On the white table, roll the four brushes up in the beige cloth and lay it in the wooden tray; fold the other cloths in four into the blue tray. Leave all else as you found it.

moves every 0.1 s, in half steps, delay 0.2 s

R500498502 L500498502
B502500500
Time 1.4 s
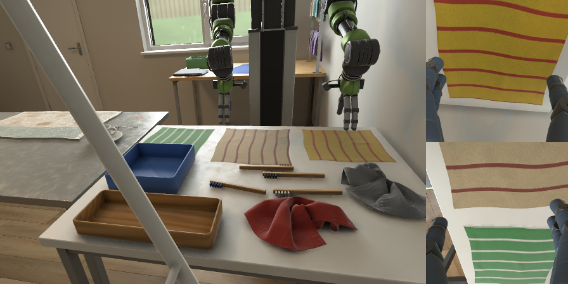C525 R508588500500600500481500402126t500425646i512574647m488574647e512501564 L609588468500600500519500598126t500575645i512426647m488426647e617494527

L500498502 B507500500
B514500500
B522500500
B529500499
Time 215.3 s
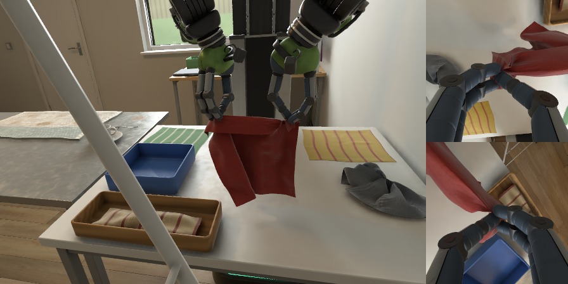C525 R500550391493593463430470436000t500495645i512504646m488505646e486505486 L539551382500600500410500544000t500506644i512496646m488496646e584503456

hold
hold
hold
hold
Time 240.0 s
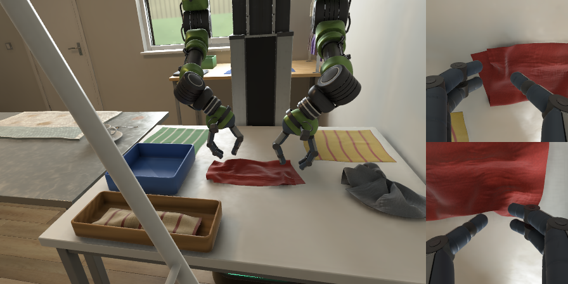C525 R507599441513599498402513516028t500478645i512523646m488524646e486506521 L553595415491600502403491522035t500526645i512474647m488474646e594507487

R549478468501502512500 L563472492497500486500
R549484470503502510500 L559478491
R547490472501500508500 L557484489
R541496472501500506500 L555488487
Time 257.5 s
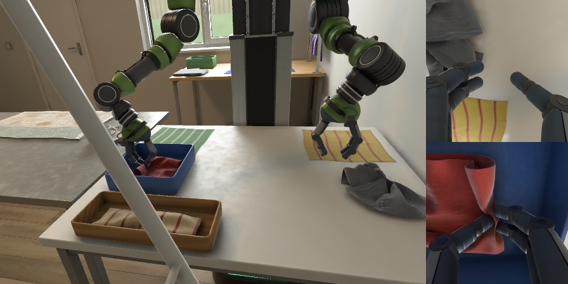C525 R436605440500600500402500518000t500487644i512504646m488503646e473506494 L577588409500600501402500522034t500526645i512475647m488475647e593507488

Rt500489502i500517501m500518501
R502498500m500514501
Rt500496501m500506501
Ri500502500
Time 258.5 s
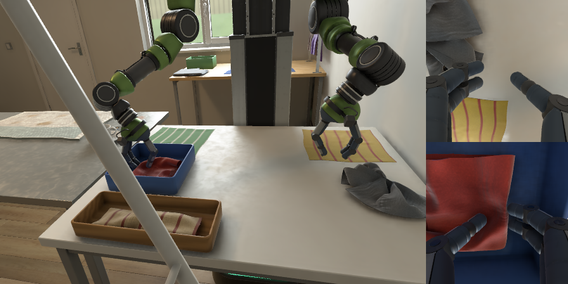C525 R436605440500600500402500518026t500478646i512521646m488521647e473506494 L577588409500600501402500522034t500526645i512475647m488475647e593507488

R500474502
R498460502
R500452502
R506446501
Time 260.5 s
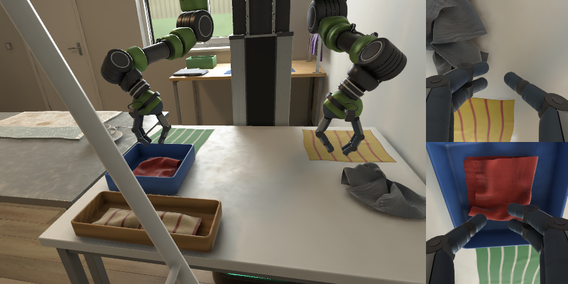C525 R452583436500600500402500520026t500478646i512521646m488521647e486508506 L580586410501600495405503531019t500518644i512482646m488481645e593507491

R588480478500504500500 L525478510486524495500
R593480477500504500500 L529476511484524495500
R599480475498504500500 L529476511484526495500t500501500
R603480473498506500500 L531476511484526495500
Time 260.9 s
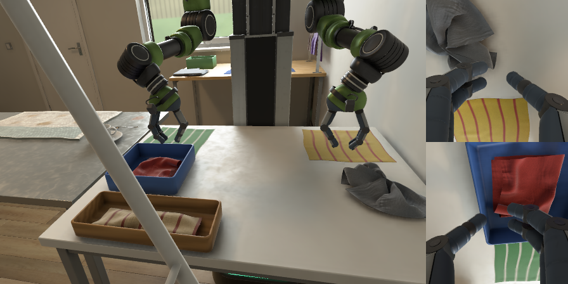C525 R467580432499600500403499522026t500478646i512521646m488521647e488507511 L584582411502599486410508543025t500521646i512480646m488479646e593507496

R607480472 L531474511484528495500
R609480472498506498500 L533472513482528494500
R611480470 L533472513482528494500
R613480468498506498500 L533474513482528494500
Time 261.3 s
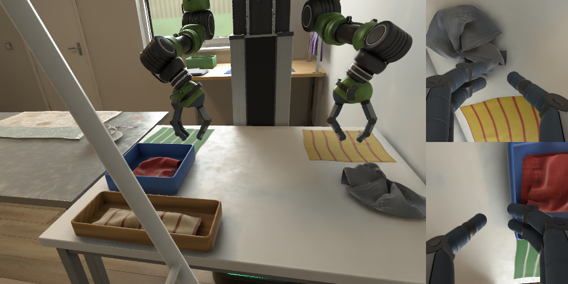C525 R485576427499600500403499525026t500478646i512521646m488521647e487507514 L589578413502597476418516556025t500522645i512479646m488479646e591506500

R616480467498506498500 L533474511482528494500
R618482465500508498500 L531474511482528494500
R620484465500508498500 L531474511482528494500
R620484465500508498500 L531474513484528495500
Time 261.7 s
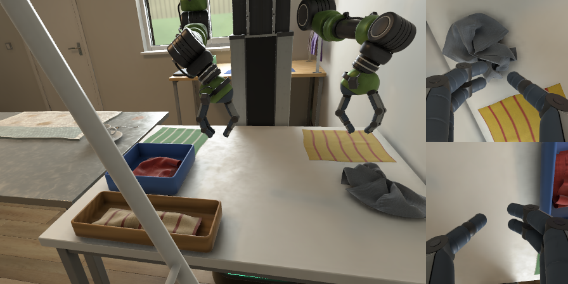C525 R505573421499600500404499529026t500478646i512521646m488521647e485507512 L595573414500594466429525566025t500522645i512479646m488479646e589505505

R620484465498508498500 L531474513484526495500
R620484465498508498500 L531476511484526495500
R618484465498508498500 L529478511484524495500
R616486465500508500500 L527478511484524495500
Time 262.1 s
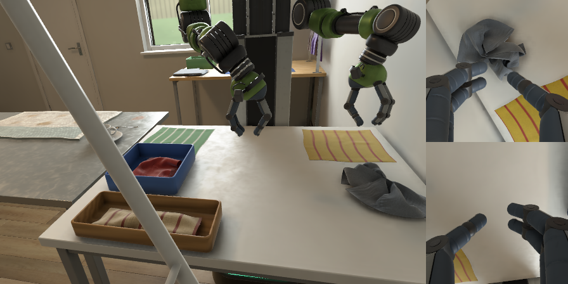C525 R525571414499600500406499533026t500478646i512521646m488521647e486508503 L600569416497590457442533574025t500522645i512479646m488479646e585504508

R614486464500508500500 L525478510486522495500
R612486464500508500500 L523480508488520495500
R610486466498508498500 L521482508488518495500
R605488468498508498500 L517486508490516497500
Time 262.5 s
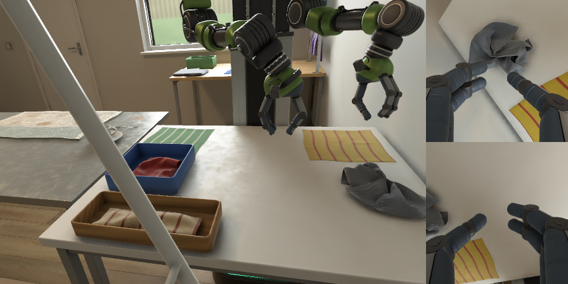C525 R545569408499600500407499538026t500478646i512521646m488521647e492506492 L605565417493586450453541578025t500522645i512479646m488479646e582503510

R603488469498506498500 L515486507492514497500
R597490471500506498500
R593490471500506498500
R585492472500506500500 L500498502498500500500
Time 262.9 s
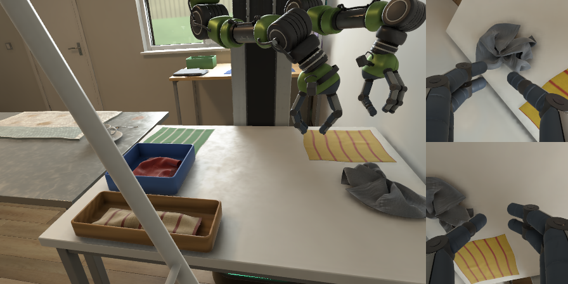C525 R563567402499600500409500542026t500478646i512521646m488521647e500503482 L607563418490584447461546580025t500522645i512479646m488479646e580503509

R581492473498506500500
R574492477498506500500
R568492478
R560494481500504498500
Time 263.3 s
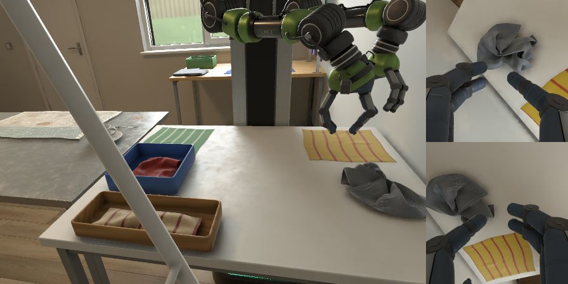C525 R578566397499600500411499545026t500478646i512521646m488521647e510498473 L608563418490584446461546580025t500522645i512479646m488479646e579503510

R552494483
R533496491
R516496496498502500500
hold
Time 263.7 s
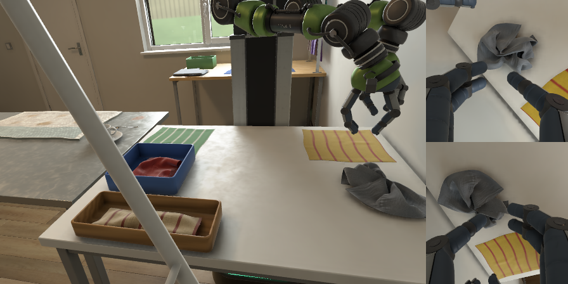C525 R587565393500600500411500546026t500478646i512521646m488521647e517493467 L608563418490584446461546580025t500522645i512479646m488479646e579503510

L498498504
hold
hold
hold
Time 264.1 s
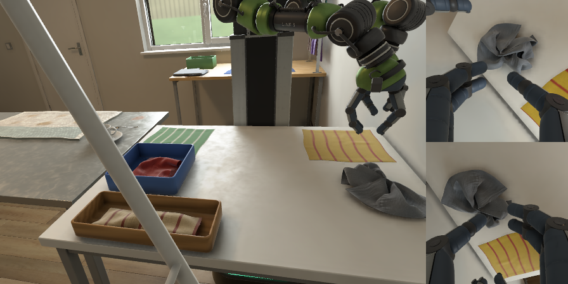C525 R588565393500600500412500547026t500478646i512521646m488521647e518493467 L608563418490584446461546580025t500522645i512479646m488479646e579503510

hold
R496498502
hold
hold
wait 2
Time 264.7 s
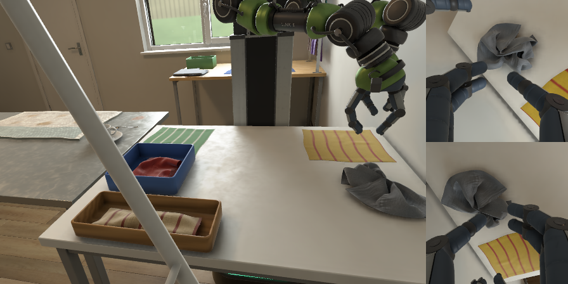C525 R587565393500600500412500547026t500478646i512521646m488521647e517493467 L608563418490584446461546580025t500522645i512479646m488479646e579503510

R500502502 L500502502
R500512502e500514500 L500512502e500514498
R500528502e500530500 L500528502e500532500
R498546504e500546500 L498546502e500548500
R498560504e500550498 L498560502e502552500
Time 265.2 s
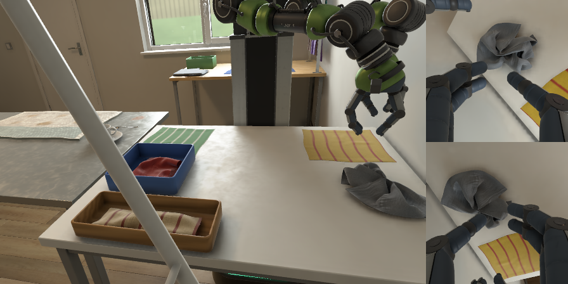C525 R588567393500600500412500547026t500478646i512521646m488521647e517495467 L608565418490584446461546580025t500522645i512479646m488479646e579505510

R498562502e502550498 L498562502e502552500
R498558502e500550498 L498556502e500552500
R498550502e500552500 L500550502e500552500
R498548502e500552500 L500548504e500552500
